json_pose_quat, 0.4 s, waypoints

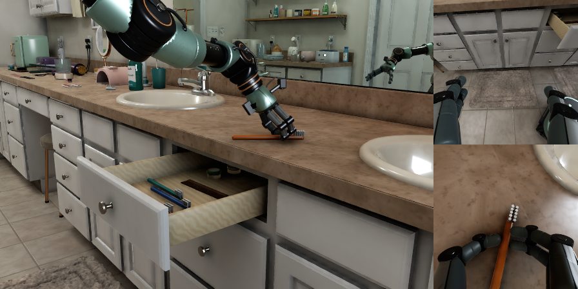R 486 -720 165, 7 -56 -82, -89 -40 20, 13, tips 0 -16 130, 12 14 131, -12 14 130. L 473 307 160, 56 -54 -63, -74 -67 -9, 126, tips 0 75 145, 12 -74 147, -12 -74 147. Camera -545 -671 407, 96 12 -25, 12 -99 0
{"right": {"position": [0.486, -0.720, 0.165], "rotation": [0.232, 0.818, -0.494, 0.184], "gripper": 0.013, "thumb": [0.000, -0.016, 0.130], "index": [0.012, 0.014, 0.131], "middle": [-0.012, 0.014, 0.130]}, "left": {"position": [0.473, 0.307, 0.160], "rotation": [0.140, 0.816, -0.384, 0.408], "gripper": 0.126, "thumb": [0.000, 0.075, 0.145], "index": [0.012, -0.074, 0.147], "middle": [-0.012, -0.074, 0.147]}}

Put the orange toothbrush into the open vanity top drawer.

{"right": {"rotation": [0.228, 0.819, -0.491, 0.189], "gripper": 0.002, "thumb": [0.000, -0.012, 0.130], "index": [0.012, 0.007, 0.131], "middle": [-0.012, 0.007, 0.130]}, "left": {"position": [0.473, 0.306, 0.161]}}
